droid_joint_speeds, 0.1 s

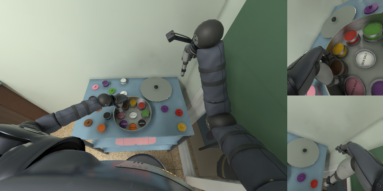R joints 52 1 -29 103 8 -115 32, 574 -54 372, 0 0 -100, 100 0 0, 96, tips 15 -12 123, 21 106 124, 4 106 125, -13 107 122, -28 104 102. L joints 6 51 -36 106 30 -44 23, 452 257 35, 0 0 -100, -94 34 0, 34, tips 15 -13 124, 14 -78 125, 6 -45 63, -10 -42 56, -22 -41 51. Torso joints 838. Base. Camera 120 20 718, 55 15 -82, 27 -96 0

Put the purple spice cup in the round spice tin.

[0.00, 0.00, 0.00, 0.00, 0.00, 0.00, 0.00, 0.00, 0.000, 0.000, 0.000, 0.000, 0.000, 0.000, 0.000, 0.000, 0.000, 0.000, 0.000, 0.000, 0.000, 0.000, 0.000, 0.04, 0.22, 0.11, 0.35, 0.16, -0.25, 0.08, 0.66, -0.010, -0.005, 0.000, 0.000, 0.000, 0.000, 0.000, 0.000, 0.040, 0.000, 0.000, 0.000, 0.000, 0.000, 0.020, 0.001, 0.000, 0.000, 0.00]
